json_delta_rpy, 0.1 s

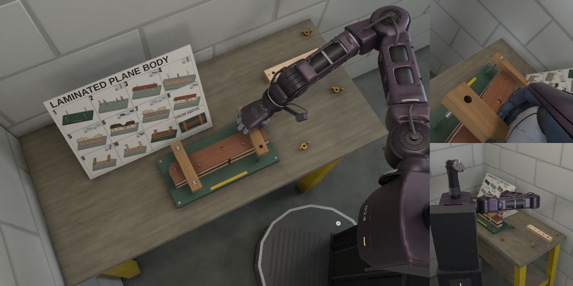R 392 -254 149, 0 0 -100, 82 57 0, 25, tips 13 20 104, 17 58 105, 3 57 105, -11 56 103, -23 53 92. Base. Camera 442 186 1177, 5 -35 -94, -99 -16 1

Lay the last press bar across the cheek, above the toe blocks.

{"arm": {"position": {"x": -0.4, "y": 0.5, "z": -1.1}, "rotation": {"roll": 0.0, "pitch": 0.0, "yaw": 0.5}, "grip": 0.12}}
